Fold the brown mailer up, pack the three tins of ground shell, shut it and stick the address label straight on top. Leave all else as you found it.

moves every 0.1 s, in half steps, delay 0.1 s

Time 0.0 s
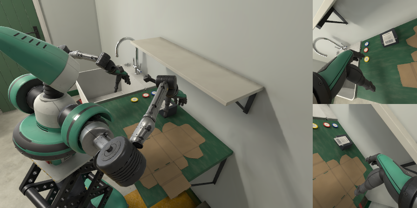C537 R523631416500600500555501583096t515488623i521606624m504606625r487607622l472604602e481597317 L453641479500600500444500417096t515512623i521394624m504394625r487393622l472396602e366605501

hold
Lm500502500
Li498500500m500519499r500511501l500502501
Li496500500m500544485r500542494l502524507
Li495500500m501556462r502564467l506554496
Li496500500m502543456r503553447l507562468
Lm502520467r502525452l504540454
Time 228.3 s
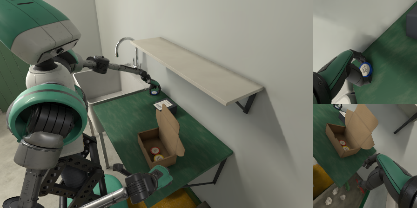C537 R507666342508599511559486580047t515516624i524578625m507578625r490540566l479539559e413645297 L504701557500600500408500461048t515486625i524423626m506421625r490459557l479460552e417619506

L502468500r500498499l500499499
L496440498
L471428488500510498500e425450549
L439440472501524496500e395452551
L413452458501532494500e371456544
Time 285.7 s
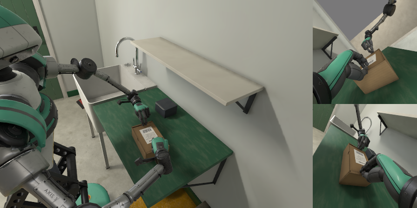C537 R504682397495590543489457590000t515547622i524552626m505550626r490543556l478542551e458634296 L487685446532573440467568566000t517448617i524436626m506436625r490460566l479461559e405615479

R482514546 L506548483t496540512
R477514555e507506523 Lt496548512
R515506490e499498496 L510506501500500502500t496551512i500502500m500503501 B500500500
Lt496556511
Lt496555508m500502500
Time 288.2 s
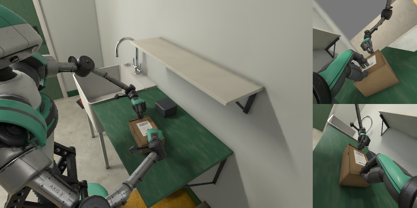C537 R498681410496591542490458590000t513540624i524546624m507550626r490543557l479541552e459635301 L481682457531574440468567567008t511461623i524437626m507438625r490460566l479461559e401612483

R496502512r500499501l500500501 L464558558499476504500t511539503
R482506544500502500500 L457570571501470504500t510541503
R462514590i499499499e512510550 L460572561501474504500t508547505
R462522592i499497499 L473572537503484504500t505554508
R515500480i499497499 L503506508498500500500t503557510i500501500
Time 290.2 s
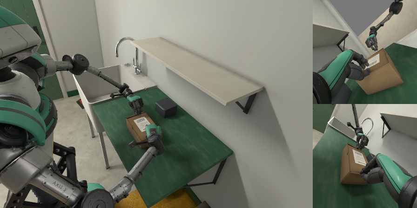C537 R496679419494590542486457589000t513540624i522546624m506550625r490541561l478540555e461636306 L477682467541572444458569559006t520460623i524438626m506438625r490460566l479461559e392612489

R487502599 Lt483542502
R486516577 Lt482542501
R490528549l501500499e497504542 Lt482542501
R497534526500500500500e495504524 Lt481542501
R502530512 L505526509t481541501
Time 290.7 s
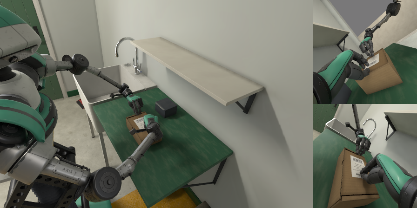C537 R492681437492591542484458589000t513540624i523546624m506550625r490541561l479540555e463637324 L477682467541572444458569559006t518459622i524438626m506438625r490460566l479461559e392612489

R503524506m500498499 L504522502t485539501
Rt502507498i500500499m500495498r500500499 L506516499t489538501
R501520504498500502500t503508498i500499499r500501498l500501498 L510512497t492536501
Rt502507498r500500497 L513508496t494533501
Rr499501497l500501498 L510500497t495530501
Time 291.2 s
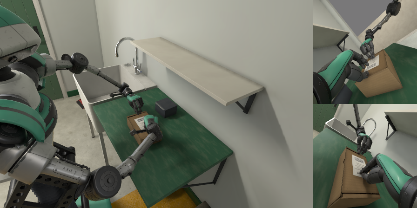C537 R492682438492590542484457589000t513543623i523547624m506551625r490542559l479540554e463637326 L478680466541573445458569559014t511468624i524438626m506438625r490460566l479461559e391611489

Ri500500499l500501498 L508492499t495527500
Rr500501498 L503482504t497523500
Rt501505498m499495498r500501498 L501478508t499517500
L499486510t501509500
Ri501500500 Lt503497501
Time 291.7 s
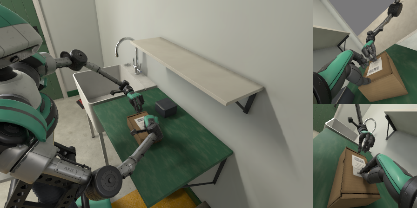C537 R492682438492590542484457589000t514544622i524547625m506551626r490543556l478542551e463637325 L478675466541573446457568560038t508491625i524438626m506438625r490460566l479461559e389607491

Rt501504498 Lt505481500
Ri501501500m499495498 Lt505479499
Ri500500499m500495497 Lt504483499
Rt501504499i499500499 Lt502491499
Rt501505499 L502502500
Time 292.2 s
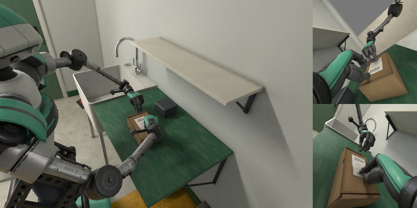C537 R492683438492590542484457589000t514544621i524547625m505551626r490543556l478542551e463637326 L478675466541573445457568559018t514471625i524438626m506438625r490460566l479461559e389607492

hold
Rt502505499i499499499
Rm500494497
Rt502505499
hold
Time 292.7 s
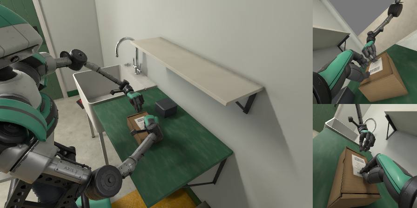C537 R492683438492590542484457589000t514545622i524547625m506552626r490543556l478542551e463637325 L478675466541573445457568559015t515469625i524438626m506438625r490460566l479461559e389607492

Rt502506499i499498499
L488496519500494502500
L468488542501488504500e459476521
L455494565502486502500e455480520
L457510571
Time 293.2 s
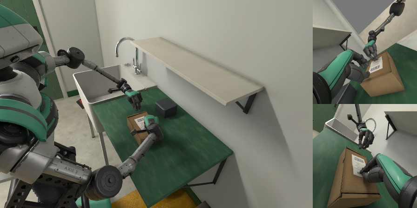C537 R492683438492590542484457589000t514546622i523548625m507553626r490543556l478542551e463637325 L473674473543574449453567557015t515469625i524438626m506438625r490460566l479461559e382603495

L471536557
Rt502504498i500499499m499494497 L486556532
R500508502498502502500 L499566506
R498496500498506500500 L505566495
R489490491500506500500 L507554489
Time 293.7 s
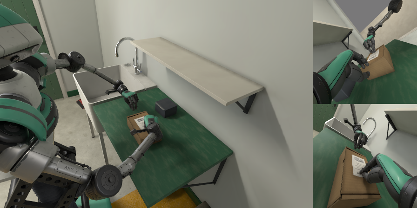C537 R492682439493591541485458590000t513545622i524547625m506552626r490543556l478542551e463637325 L469686480543574449452567556015t515469625i524438626m506438625r490460566l479461559e386613491

R479490477 L506538489
R479494475t502506498 L503520490
Ri499499499
Rt503507499m500494497
hold
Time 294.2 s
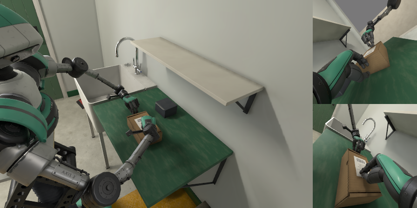C537 R489681435493591542487458590000t513544622i523546624m506552626r490543556l478542551e462637319 L470692478544574449452567557015t515469625i524438626m506438625r490460566l479461559e389617488

hold
Rt502500500i501502501m499497499
Rt501498500i501503501m499498499r500499503l501499502
R498498498m499498499r500498505l501498504 L498498498
R500498498t501500500r500498505l501498504
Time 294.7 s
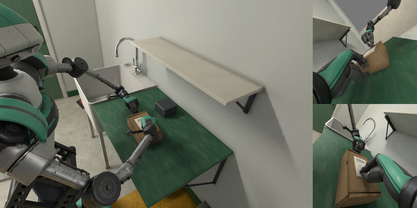C537 R489681435493591542487458590000t514543623i524548625m506552626r490542557l479541552e462637319 L470692478544574449452567557015t515469625i524438626m506438625r490460566l479461559e389617488

Rt501502499
Rr500500501l500500501
Rt501501499
Rl500501500
R498504500t501501500r500500499
R496516499 L500500498
R494524501 L502502496
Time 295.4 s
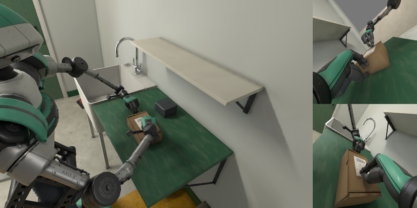C537 R489682435493591542487458590000t513543623i524548625m506552626r490541561l479540555e462637319 L470692478544574449452567557015t515469625i524438626m506438625r490460566l479461559e388617488

R491518511m500497499 L503502492
R483516524498500500500t501504498i500499499m499495497r500501499l500500499 L505502495
R474516543t502504498m499494497r500501498l500501498
R469516554t502504499r500501497 L502502502
R464514560l500501498
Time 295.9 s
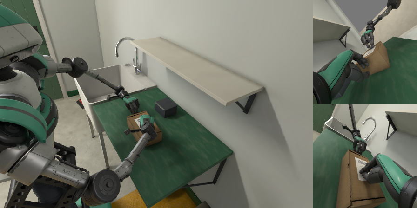C537 R486683440494590542487457589000t513546621i524547625m505552626r490542559l478541554e461638322 L471692477544574449452567557015t515469625i524438626m506438625r490460566l479461559e389617488

R464514558t502505499i499499499r500501498l500501498e498502546
R465514556m500494497e498500546
R469514552r499501498
R472514545t503505499m501493497l500500499
R480510534
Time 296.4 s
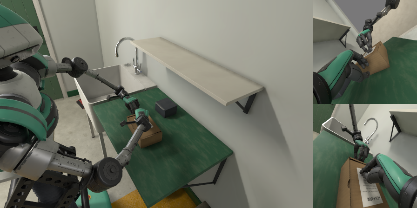C537 R478683454494590542487457589000t513546622i523547624m505552626r490543556l478542552e461638333 L471692477544574449452567557015t515469625i524438626m506438625r490460566l479461559e388617488

R488498517
R504484497
R538478471i499499499
R574478445t503505499m499494497l501500500
R596492430r500500501
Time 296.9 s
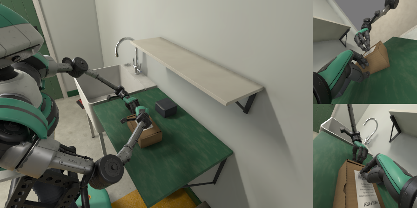C537 R481680453494591541487458590000t513545623i523547624m507552626r489543556l478542551e462637334 L471692477544574449452567556015t515469625i524438626m506438625r490460566l479461559e388617488

R594504431t503506498
R565514448t503505498i500500499l501499501
R534522468t503504499m499495498r500500501
R512524487t502500500i501502500m499497498r500499502l501499502e498502500
R500522500r500499503l500499502e499502506
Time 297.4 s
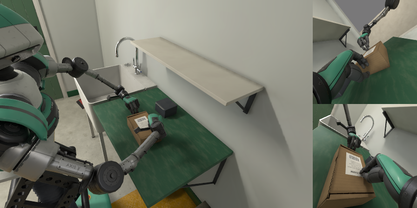C537 R498682440493591542487458590000t513545623i523547625m506552627r490543557l479541552e463637329 L471692477544574449452567557015t515469625i524438626m506438625r490460566l479461559e388617488

R494520511t501499500i501502500m500497498r500499503l500499503e496502512
R487520526t501503498i500499499m500494497l500500501e493504521
R476518545t501504498r500501499l501501499e492502533
R469518556t502504499r500501497l501501498e491502541
R462518562l500501498e488502547
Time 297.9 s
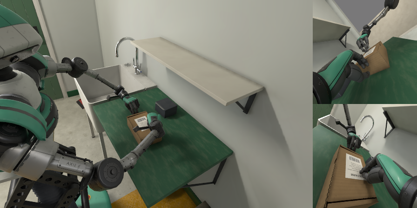C537 R496683445494590542487457589000t513546621i524547624m506553626r490542559l478541554e463636332 L471692477544574449452567557015t515469625i524438626m506438625r490460566l479461559e389617488

R462518562m499494497r500501497l500501498e488502547
R462518558i499499499e486500549
R467518554t503505499m500493497e486500547
R472518545
R480514534
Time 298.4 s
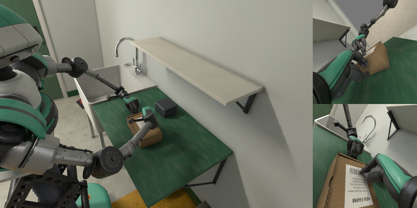C537 R488683459494590542487457589000t513547622i523547624m506553626r490543556l478542551e461635343 L471692477544574449452567557015t515469625i524438626m506438625r490460566l479461559e389617488

R486500518t503504499
R493490509
R498490504
Rt503504499
hold
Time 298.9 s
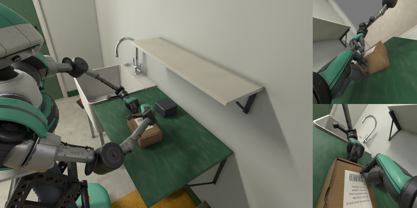C537 R486681462493591541487458590000t513546623i523547624m507553626r490543556l478542551e461635346 L471692477544574449452567556015t515469625i524438626m506438625r490460566l479461559e388617488

hold
Ri499500500m499494497r500500501l500499501
Rt503504499
Rt503503499
R500498500t502500500i501502500m500496498r500499501 Lm500499500
R503474474t502496501i502507502m500500499r500499501l501500501 L492476513t500506500i500494500m500494500
R510442439t501488501i503512502m500509500r500500503l500500503 L480444532t500508500i500492500m500492500
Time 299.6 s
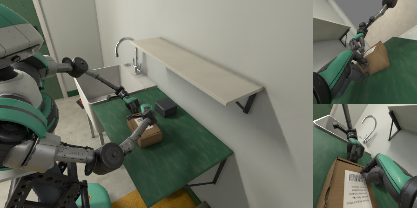C537 R486681462493591542487458590000t513545623i523547625m506552626r490542557l478541552e461635346 L471692477543574449452567557016t515469625i524438626m506438625r490460566l479461559e388617488

R516432407t501480501i503520502m500515500r500499505l501498504 L467420536e453436538
R515444397t501481501i501520501m500517500r500499504l501498506 L457414521e437432538
R516462389i500514499e514486393 L447414503500500502500e413438533
R517468385i499507498m500505499r500500502l500500503e504484392 L437414488
R518474379r500500502e496484391 L449436485
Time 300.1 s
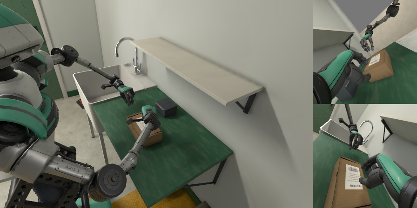C537 R490667435494591542487458590031t514524624i525569626m506571626r490541563l479539559e467631317 L459670482543575450451566557031t514476625i524430626m506430625r490460566l479461559e369600498

R516478375t501500500i499500499l500500501e486484393 L475468491498502500500
R519486369i499500500m500499500r500500502e478482392
R521490366e469476395 L504500499
R515498399r500499501
R506498450r500499501
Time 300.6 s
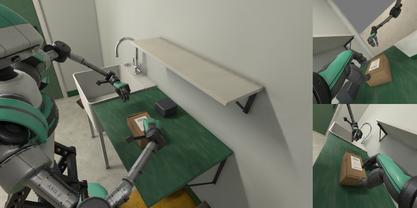C537 R494664406494591542487458590031t515524624i524570625m506570625r490541565l479539560e462627295 L456666481543574449452567557031t514476625i524430626m506430625r490460566l479461559e364598498

hold
R500500500
hold
hold
hold
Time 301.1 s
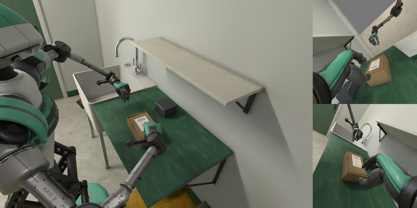C537 R494663403493591542487458590031t515524624i524570626m506570625r490540566l479539560e461626291 L456666481543574449452567557031t514476625i524430626m506430625r490460566l479461559e364598498

hold
hold
hold
hold
hold
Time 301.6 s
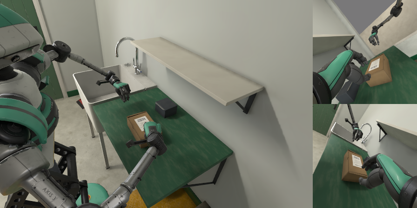C537 R494663403493591542487458590031t515524624i524570626m506570625r490540566l479539560e461626291 L456666481543574449452567557031t514476625i524430626m506430625r490460566l479461559e364598498

hold
hold
hold
hold
hold
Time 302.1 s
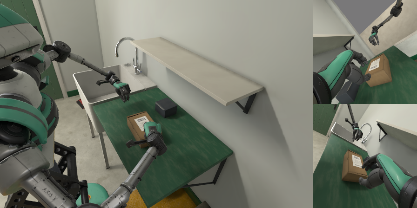C537 R494664403493591542487458590031t515524624i524570626m506570625r490540566l479539560e461626291 L456666481543574449452567557031t514476625i524430626m506430625r490460566l479461559e364598498

done
